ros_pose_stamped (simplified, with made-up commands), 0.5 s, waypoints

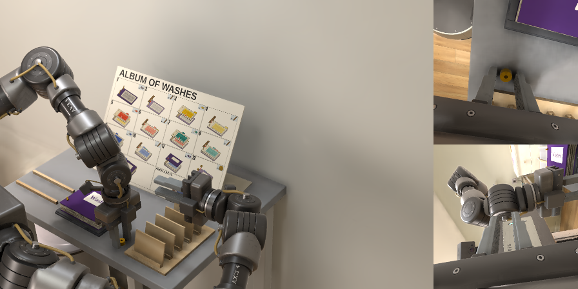R 443 -202 212, -28 96 0, 0 0 -100, 20. L 397 -88 15, 0 0 -100, 99 15 0, 28. Camera -325 -1206 1136, 57 61 -54, 72 -69 -2
right_pose: {position: {x: 0.4428, y: -0.2024, z: 0.2119}, orientation: {x: -0.699, y: -0.100, z: 0.097, w: 0.701}}
right_gripper: {position: 0.0200}
left_pose: {position: {x: 0.3972, y: -0.0880, z: 0.0146}, orientation: {x: -0.650, y: -0.760, z: -0.001, w: 0.002}}
left_gripper: {position: 0.0276}

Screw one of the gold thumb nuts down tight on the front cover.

right_pose: {position: {x: 0.4428, y: -0.2021, z: 0.2120}, orientation: {x: -0.699, y: -0.100, z: 0.097, w: 0.701}}
left_pose: {position: {x: 0.3973, y: -0.0882, z: 0.0142}, orientation: {x: -0.650, y: -0.760, z: -0.001, w: 0.001}}
left_gripper: {position: 0.0126}
